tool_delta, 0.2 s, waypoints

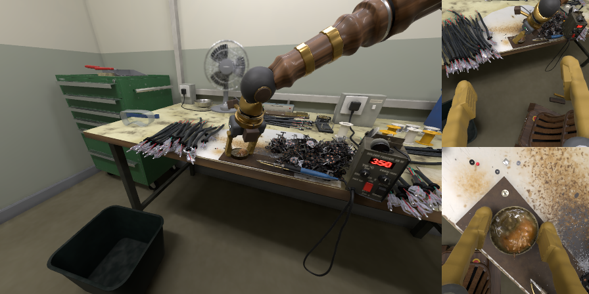R 59 219 413, -8 92 39, 98 0 19, 55. L -265 -69 167, 65 49 58, 76 -35 -55, 100. Camera 1004, 0 45 89, 100 -1 0

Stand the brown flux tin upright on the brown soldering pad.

R500500500499500500516 L500500499500500500500
